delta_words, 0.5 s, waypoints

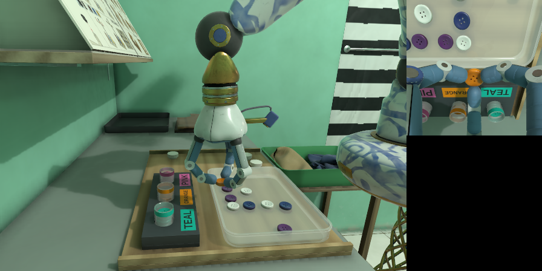R 38 214 419, 6 100 0, -41 3 -91, 19, tips 0 -18 132, 15 9 132, -15 9 132. Base. Camera 1092, 1 28 96, 100 -2 0

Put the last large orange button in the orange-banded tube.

R left 102 down 2 away 19 tipleft 3 close 14t500503499i495498497m504498498 B500500500
